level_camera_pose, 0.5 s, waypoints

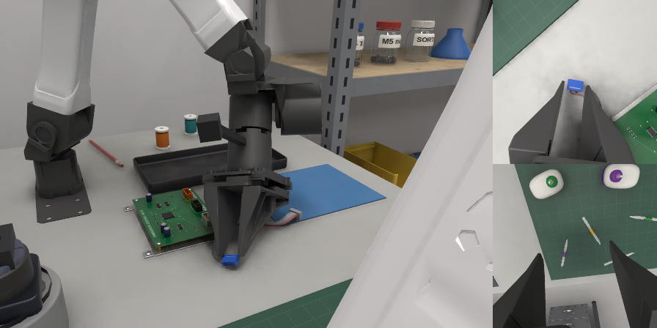R 280 164 175, -5 100 -1, -50 -2 87, 75. L -14 260 375, -1 82 -57, -90 24 37, 24. Camera 282, 0 39 92, 100 -1 0
R570541294495600499450498587075 L496565344499582443410524537024

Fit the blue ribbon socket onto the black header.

L497565344498582443411525539006
